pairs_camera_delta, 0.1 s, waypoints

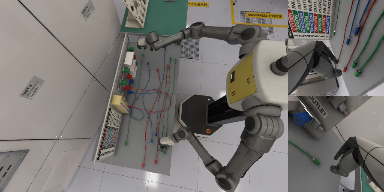R -14 -460 1242, 10 4 99, -99 -12 10, 11, tips 15 32 134, 16 70 136, 7 47 81, -11 43 71. L 139 401 961, -8 89 45, 98 15 -12, 11, tips 15 -32 135, 17 -70 136, 7 -47 80, -11 -43 71. Base. Camera 1877, -7 -31 -95

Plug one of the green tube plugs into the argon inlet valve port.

R: position x=+0 y=+3 z=+10 rotation rx=-0.3 ry=+1.0 rz=+1.3 grip=-1 thumb thumb_x=+0 thumb_y=+0 thumb_z=+0 index index_x=+0 index_y=+0 index_z=+0 middle middle_x=+0 middle_y=-1 middle_z=+0 ring ring_x=+0 ring_y=+0 ring_z=+0 | L: position x=+1 y=+3 z=+12 rotation rx=-0.2 ry=-0.2 rz=-2.4 grip=+1 thumb thumb_x=+0 thumb_y=+0 thumb_z=+0 index index_x=+0 index_y=+0 index_z=+0 middle middle_x=+0 middle_y=+0 middle_z=+1 ring ring_x=+0 ring_y=+0 ring_z=+0
